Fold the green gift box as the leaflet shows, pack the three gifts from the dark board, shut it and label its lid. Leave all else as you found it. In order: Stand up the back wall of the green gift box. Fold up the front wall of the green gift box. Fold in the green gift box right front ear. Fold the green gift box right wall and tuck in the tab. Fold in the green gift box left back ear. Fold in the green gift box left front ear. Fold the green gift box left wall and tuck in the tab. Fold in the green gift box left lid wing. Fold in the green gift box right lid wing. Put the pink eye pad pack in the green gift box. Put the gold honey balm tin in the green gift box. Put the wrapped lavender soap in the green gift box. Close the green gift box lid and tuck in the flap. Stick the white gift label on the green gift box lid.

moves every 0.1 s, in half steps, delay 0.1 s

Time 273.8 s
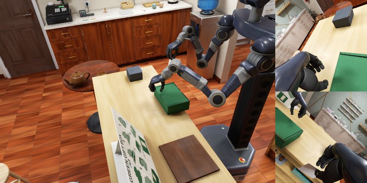C537 R555684599485599492411483458007t515529624i521551625m504551625r487552621l473553610e622704615 L521697518500600500590500457030t515476624i521431625m504431626r488430622l473428609e602686473

Rt502515496i500495497m500500498r500498500
hold
Rt501509497i500494498m500497499r500498500l500498500
hold
Rt500507498
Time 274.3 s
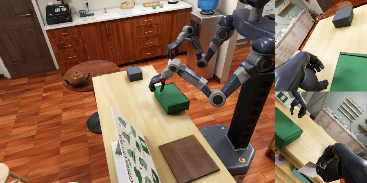C537 R555684599485599492411483458000t516538623i521550624m504552624r487549622l472550610e623704615 L521698518500600500590500457030t515476624i521431625m504431626r488430622l473428609e602686473

R502498498t501508498i499494498m500497500r500499500
R502498496i499494498
Rt501509497i499493498
Rt501510497m501496499
Ri499492497
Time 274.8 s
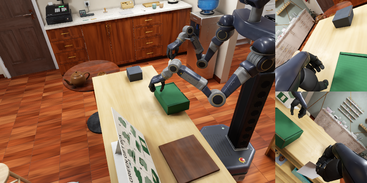C537 R555684599485599492411483458000t516538623i521549625m504551625r488547622l473549610e622704615 L521698518500600500590500457030t515476624i521431625m504431626r488430622l473428609e602686473

Rt501511497
Rt501512496i499492497 L514500504
Rm500496498 L532500516500502500500e511510495
L553502526500504500500
L571506534500504500500
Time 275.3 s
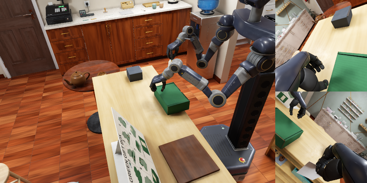C537 R555684599485599492411483458000t516538624i521548625m504550625r488547622l473549610e622704615 L526698520500600500590500456030t515476624i521431625m504431626r488430622l473428609e605689473

L578516535500504500500
L579526533
L562532523
L531532510
L508528501
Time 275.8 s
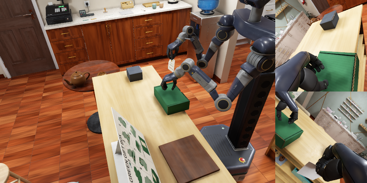C537 R556684599485599492411483458000t516538624i521548625m504550625r488547622l473549610e622704615 L544704528500600500589500454030t515476624i521431625m504431626r488430622l473428609e616698475

L502522498
L496514498
L485508492
L469508486m499498501
L456508483
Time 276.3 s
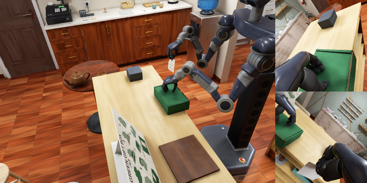C537 R556684599485599492411483458000t516538624i521548625m504550625r488547622l473549610e622704615 L543707528499600501589501454029t516476624i521432625m505433625r488430622l473428609e617699475

L450508482t499499500i500497501m499497501
L450508480m500496501
L456508483t498498500
L463510486i499495502m500495502
L475506489
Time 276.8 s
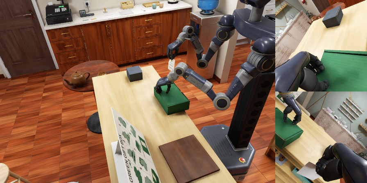C537 R556684599485599492411483458000t516538624i521548625m504550625r488547622l473549610e622704615 L530707524500600501589500454029t516477625i521434625m504432624r488430622l473428609e609693474

L487498492t498497499i499493501
L495486493t499499500m500499501
L499468492t500501500i500493500m500502499
L500448480t501501500i501500500e480476486
L498434462i501503500m500502499
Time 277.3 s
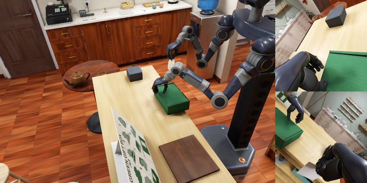C537 R555684599485599492411483458000t516538624i521548625m504550625r488547622l473549610e622704615 L527702522500600500589500454032t514475624i520427626m504429626r488430622l473428609e606690473

L496424447i500504500
L495418437
L495422437
L494434443
L496456461
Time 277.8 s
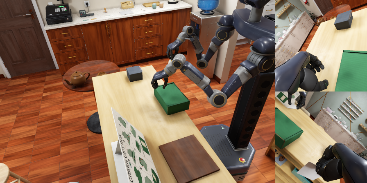C537 R555684599485599492411483458000t516538624i521548625m504550625r488547622l473549610e622704615 L525684508500600500589500454030t515476624i521431626m504431625r488430622l473428609e600682467

L500480482
hold
hold
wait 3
L502500502
hold
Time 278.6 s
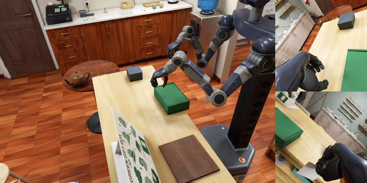C537 R555684599485599492411483458000t516538624i521548625m504550625r488547622l473549610e622704615 L524678503500600500589500454030t515476624i521431626m504431625r488430622l473428609e598678466

hold
hold
L531506512502492504500
L560516523503484508500
L585526534504476515500
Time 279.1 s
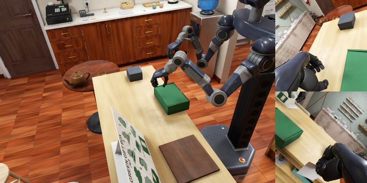C537 R555684599485599492411483458000t516538624i521548625m504550625r488547622l473549610e622704615 L528680505498600501591502458030t515476624i521431626m504431625r488430622l473428609e603684466

L600534544504470519500
L609540553505466523500
Ri499491496m500495497 L608544557505464525500
L596546555505464527500e614566537
L584546554503466530500e620552538
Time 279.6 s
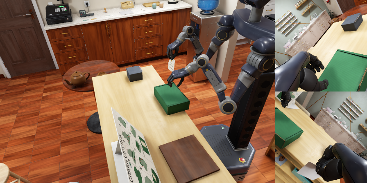C537 R556684599485599492411483458000t515538624i521548625m504550625r488547622l473549610e622704615 L554690518477597503596523487030t515476624i521431626m504431625r488430622l473428609e630706475

L573544549500468532500e630540543
L563542546496468534500
L557540543494468534500
L544548535494472532500
L525562525495476528500
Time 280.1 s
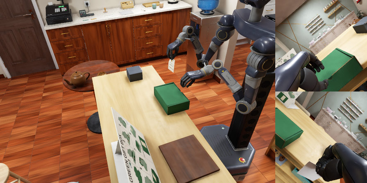C537 R556684599485599492411483458000t515538624i521548625m504550624r488547622l473549610e622704615 L571701530449586491584552515030t515476624i521431626m504431625r488430622l473428609e662712484

L510570515494482521500
L499570508494488515500
L488556501497492508500
L479536494
L471518489
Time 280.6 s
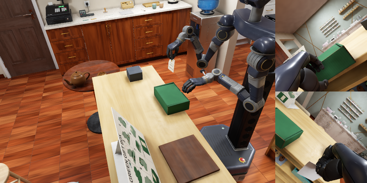C537 R555684599485599492411483458000t515538624i521548625m504550624r488547622l473549610e622704615 L572717533439577480573564523030t515476624i521431626m504431625r488430622l473428609e666711485

L465506486
L460500483
L454498483
L453498485
L455498485
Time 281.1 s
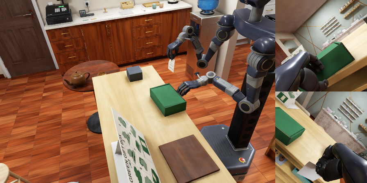C537 R555684599485599492411483458000t515538624i521548625m504550624r488547622l473549610e622704615 L560719530439577480573564523030t515476624i521431626m504431625r488430622l473428609e656712483

L461498485
L471498489m500499500
L491494495
L514486502
L522458499503508494500
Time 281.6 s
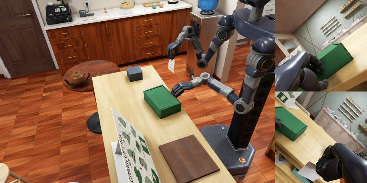C537 R555684599485599492411483458000t515538624i521548625m504550624r488547622l473549610e622704615 L552718527439577480573564523030t515475624i521431626m504431625r488430622l473428609e651711482

L514422487506518483500
L495408473507526473500
L478414465506532466500e431492484
L462424463504536464500e402480481
L448436462502538464500e381466468
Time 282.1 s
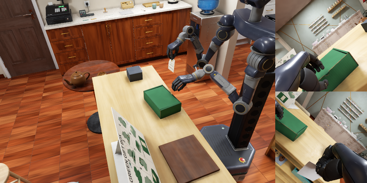C537 R556684599485599492411483458000t515538624i521548625m504550624r488547622l473549610e622704615 L552701523452588493587548512030t515476624i521431626m504430625r488430622l473428609e646711481

L439446455500538464500
L432448448498540464500
L422444443494544463500
L420444444494546467500
L425450451493542473500
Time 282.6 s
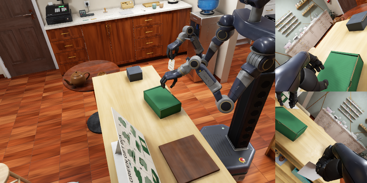C537 R555684599485599492411483458000t515538624i521548625m504550624r488547622l473549610e623704615 L533684509488599502595512472030t515476624i521431626m504430625r488430622l473428609e606688468

L446464466494532481500
L476482485
hold
L504500500500500500500
hold
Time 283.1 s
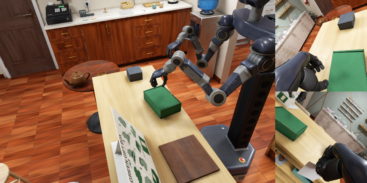C537 R555684599485599492411483458000t515538624i521548625m504550624r488547622l473549610e623704615 L524678504500600500589500454030t515476624i521431626m504430625r488430622l473428609e598678466

hold
R510510485495496509500
R522522470490492519500
R531528459483490526500
R532530449480488534500
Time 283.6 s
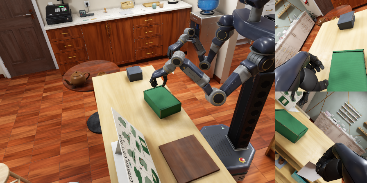C537 R557686596478597488414475456000t515538624i521548625m504550624r488547622l473549610e629708609 L523678504500600500589500454030t515476624i521431626m504430625r488430622l473428609e598678466

R530530445478486538500
R529528445475486539500
R522520450475488539500
R513510455475490539500
R505498458471492543500
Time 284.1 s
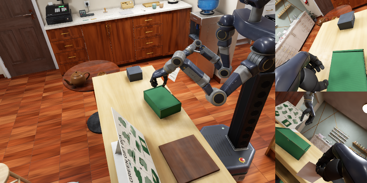C537 R563693579447576463437436456000t515538624i521548625m504550624r488547622l473549610e664708578 L524678503500600500589500454030t515476624i521431626m504430625r488430622l473428609e598678466

R497490459466494546500
R491484459464496546500
R485482456467498542500e512492481
R481484454476500529500
R479488451486500518500
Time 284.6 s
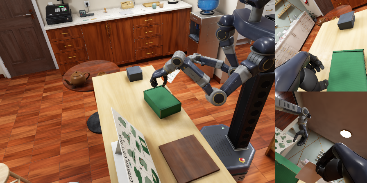C537 R560689568427540445468408476000t515538624i521548625m504550624r488547622l473549610e671705571 L524678503500600500589500454030t515476624i521431626m504430625r488430622l473428609e598678466

R478490447493500509500
R474492445498502502500
R471494440502504496500
R469494438504504496500e486510520
R465494436502504496500
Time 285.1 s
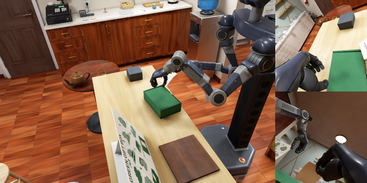C537 R551686551423532444474405482000t515538624i521548625m504550624r488547622l473549610e669707575 L524678503500600500589500454030t515476624i521431626m504430625r488430622l473428609e598678466

R461494435503506494500
R461494435505508493500
R465494438505508493500
R473494453505506494500
R482496468
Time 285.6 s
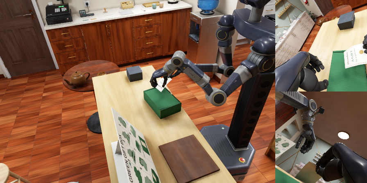C537 R540686534423538450467408480000t515538624i521548625m504550624r488547622l473549610e656711590 L524678503500600500589500454030t515476624i521431626m504430625r488430622l473428609e598678466

R485492476502502498500
R487488474502504498500t501511497i499490496m501496499e428498568
R485492472502504496500e396486599
R477504469505506493500e376470594
R476502461505506493500e385466551
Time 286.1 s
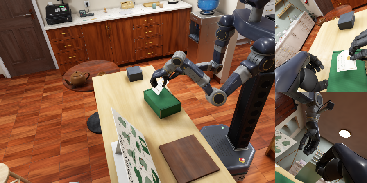C537 R535685526422542453463409479000t515537624i520548625m505549625r488547622l473549610e634709610 L524678503500600500589500454030t515476624i521431626m504430625r488430622l473428609e598678466

R480496465505506494500
R487494476504504496500
hold
R502498498
hold
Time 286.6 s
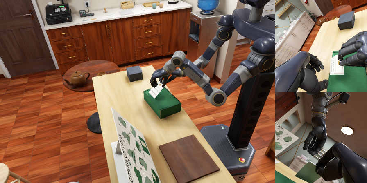C537 R530685520423547458459412477000t515537624i520547625m505549625r488547622l473549610e621704612 L524678503500600500589500454030t515476624i521431626m504430625r488430622l473428609e598678466

hold
hold
hold
R502498502
hold
Rt501513496i500492497
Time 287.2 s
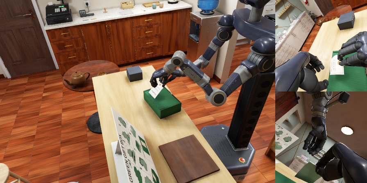C537 R530685520423547458459412477000t515537624i520547625m505549625r488547622l473549610e622704612 L524678503500600500589500454030t515476624i521431626m504430625r488430622l473428609e598678466

hold
hold
R506514503500504500500
R512530503500506500500
R519540508500506500500
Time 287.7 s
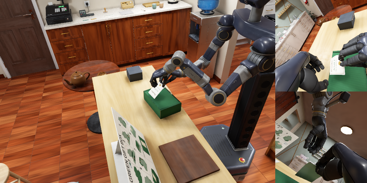C537 R530687521422547459458412478000t515537624i521547625m505549625r488547622l473549610e623705611 L523678503500600500589500454030t515476624i521431626m504430625r488430622l473428609e598678466

R525544513
R529546513e564516485
R527546511
R517540508
R511534505
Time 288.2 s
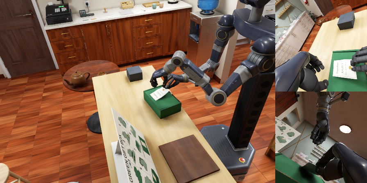C537 R537700523421547460458412479000t515537624i521547625m505549625r488547622l473549610e640710607 L524678503500600500589500454030t515476624i521431626m504430625r488430622l473428609e598678466

R507526505
R504518504
R504508502
Rt502513495m500496497r500498499
hold
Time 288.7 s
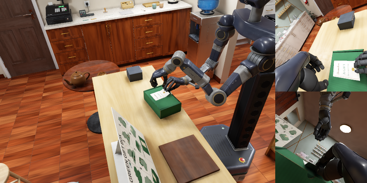C537 R537705524421547460458412479000t516537624i521547625m505549625r487548622l473549610e639709610 L524678503500600500589500454030t515476624i521431626m504430625r488430622l473428609e598678466

hold
R502488496498504500500 L499514512500502500500
R503480494500508500500e525512459 L495530526500506500500
R504486496500508500500e522510464 L494542534500510500500
R506496499 L494546538500512502500
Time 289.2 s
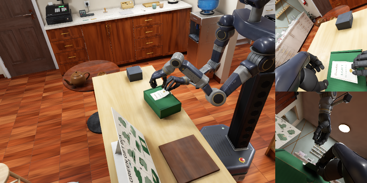C537 R537702523420547463457412480000t516537624i521547625m505549624r487546621l473549610e641710606 L523683507500600500587500451030t515476624i521431626m504430625r488430622l473428609e599679467

R506508503500502500500 L494542536500510502500
R506516505 L495534530500508500500
R506512505e502498504 L498518518
Re502500500 L501506506
hold
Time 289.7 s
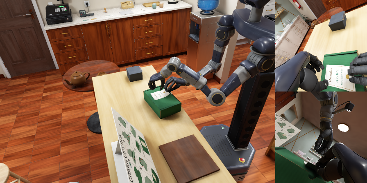C537 R538705523419547464457412481000t516537624i521547625m505549624r487546621l473549610e643711604 L521692514500600500584500445030t515476624i521431626m504430625r488430622l473428609e600682471

hold
hold
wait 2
L502496500
hold
hold
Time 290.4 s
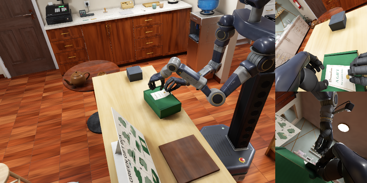C537 R538705523419547464457412481000t516537624i521547625m505549624r487546621l473549610e643711604 L521691514500600500584500445030t515476624i521431626m504430625r488430622l473428609e600682471

hold
L504522500
Rm500497499 L504546500
L502554500
L502548502
L504540502
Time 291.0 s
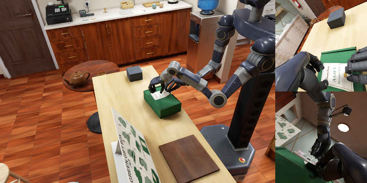C537 R538705523419547464457412481000t516537624i521547625m504549625r487546621l473549610e643711604 L521699514500600500584500445030t515476624i521431626m504430625r488430622l473428609e603686471

L504532500
L504524500
L504514500
L504510500
hold
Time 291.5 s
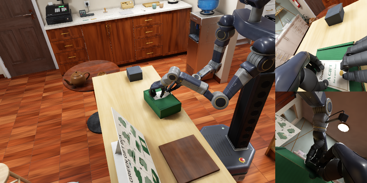C537 R538705523419547464457412481000t516537624i521547625m504548625r487546621l473549610e643711604 L521707514500600500584500445030t515476624i521431626m504430625r488430622l473428609e606690472

hold
R502498500t501507498i499496499m500499500
R502496500t499500500i500501500m500499500r500499500 Li501499500
R500494498t500498500m500502500r500502500l500502500
R500492500t500498500i500503501m500503500r500503500l500503500 Lt500500501m500501501
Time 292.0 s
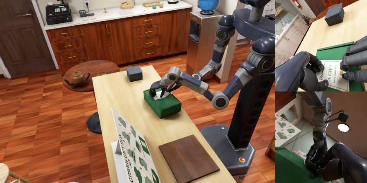C537 R538704523419547464457412481000t516535625i521547625m504548625r487546621l473549610e643711604 L521707514499600500584501445030t515476624i521431625m504431625r488430622l473428609e606690472

R500492500t500497500i500507502m500505500r500505500l500505500 Li500499500
R500492500t500494499i501515501m500511500r500512500l500512500 Lm500500501
R500492500t500484499i500521501m500519500r499524502l500519500 Lt499500500
R500492500t500479498i500518499m500515500r500518501l499517500
R500492500t499481498i500516499m500514500r501510500l500511500
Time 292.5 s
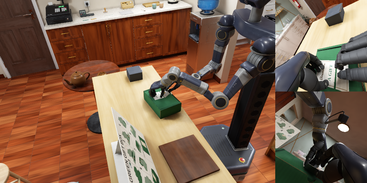C537 R537703523419547464457412481026t516522624i521563626m504564625r487565623l473566610e643711603 L521707514499600500584501445030t515476625i521430625m504431625r488430622l473428609e606690472

R500492498t499486499m500508501r501506499l500508499
R500496498t498488499
R500498500 Lt499499499m500498501
R500498500
R500496500t498494500
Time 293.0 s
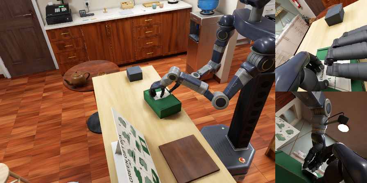C537 R537701523419547464457412481048t516512623i521575625m504575626r488574622l473576609e641711603 L521707514499600500584501445030t515476625i521430625m504432625r488430622l473428609e606690472

Rt498496500
Li499500500
Rt499500501 Lm500497501
Rt499502501
Rt499503501
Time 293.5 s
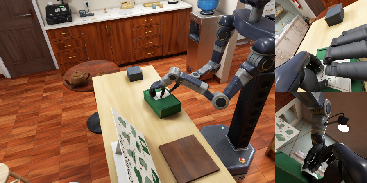C537 R537700522419547464457412481051t515508624i521575625m504575626r488574622l473577609e641711603 L521707514499600500584501445029t515475624i521430625m504431625r488430622l473428609e606690472

Rt499504501
Rt499504500
Rt499504500 Li501501501
Rt499503500
Rt499502500 Lm499497502
